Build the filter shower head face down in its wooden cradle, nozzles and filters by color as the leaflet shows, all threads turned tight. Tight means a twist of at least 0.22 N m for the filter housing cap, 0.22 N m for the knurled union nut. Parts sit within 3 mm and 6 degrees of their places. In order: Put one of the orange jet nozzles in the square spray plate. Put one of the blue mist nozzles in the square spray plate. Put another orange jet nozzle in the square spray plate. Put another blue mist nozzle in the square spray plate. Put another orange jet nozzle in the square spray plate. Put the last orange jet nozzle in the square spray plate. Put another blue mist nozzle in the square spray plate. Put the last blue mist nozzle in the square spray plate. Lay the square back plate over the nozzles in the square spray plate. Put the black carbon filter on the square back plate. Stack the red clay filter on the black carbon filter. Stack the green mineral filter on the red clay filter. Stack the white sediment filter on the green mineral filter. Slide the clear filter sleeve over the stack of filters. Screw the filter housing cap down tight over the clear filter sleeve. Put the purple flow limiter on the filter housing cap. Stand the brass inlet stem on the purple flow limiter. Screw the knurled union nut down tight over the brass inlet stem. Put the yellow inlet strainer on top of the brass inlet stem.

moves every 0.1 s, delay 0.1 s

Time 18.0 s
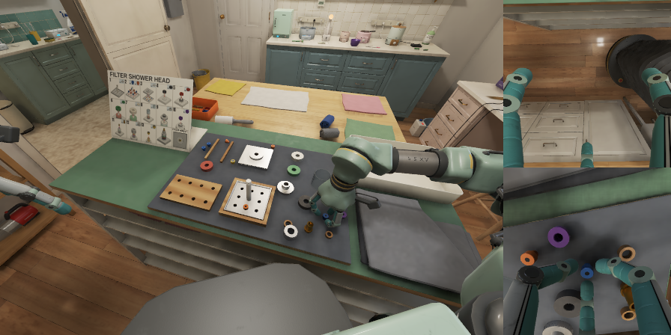C545 R562631328500600500417500445027t500479647i518510646m481511647e627563303 L400575292500600500597500522142t500582647i571459647m429459647e377502226 E487545

Rt500505500i496498500
Rt500505500i496498500m505497500
Rt500505500i496498500m505497500
R500498499t500505500i496498500m505497500
R500496498t500502499i498499499m503498498
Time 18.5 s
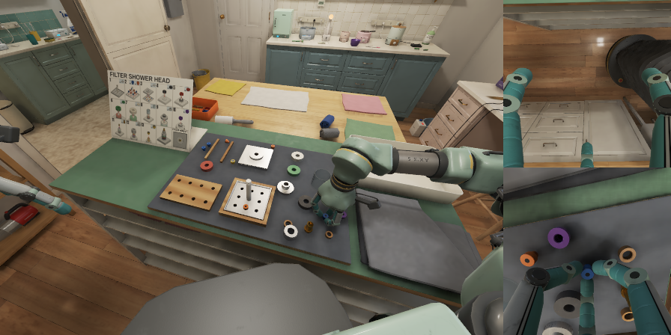C545 R562631328500600500417500445015t500485647i514508647m487508647e627563303 L400575292500600500597500522142t500582647i571459647m429459647e377502226 E487545

R498492499500499500500t500505497i494496496m507496495
R490484500500495500500t500508496i489494494m511494493
R479478501500489500500t500509495i489494493m511493493
R462479502500483500500i489494494
R449484504500480500500t500508496
